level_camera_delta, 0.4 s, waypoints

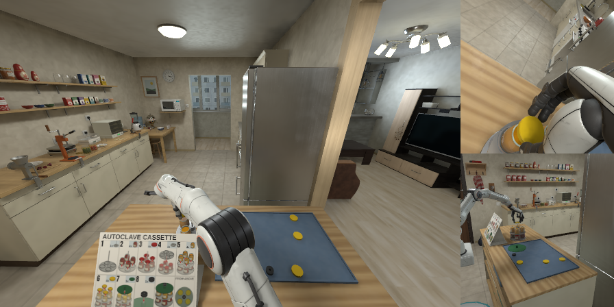R -267 623 687, 1 100 1, 11 -1 99, 46, tips 21 30 177, 34 97 178, 9 98 178, -15 60 83, -31 58 75. Base. Camera 819, 0 37 93, 100 0 0

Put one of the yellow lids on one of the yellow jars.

R501527501500500500485t501506499i499498499m500497499r500500500l501500501 B500500500
